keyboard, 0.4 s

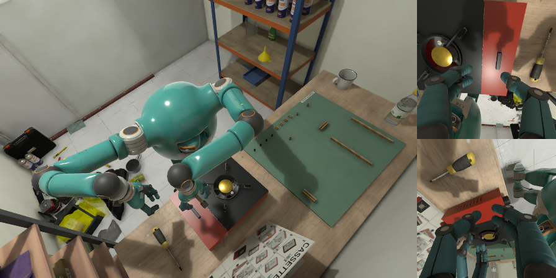R -305 771 241, 25 96 7, -33 2 95, 17, tips 0 -18 145, 12 17 147, -12 16 146. L -147 790 248, 4 100 1, -75 3 -66, 49, tips 0 34 145, 12 -32 147, -12 -32 146. Base. Camera 972, -11 83 54, 99 13 0

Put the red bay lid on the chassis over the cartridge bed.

L> d28 r38 w35
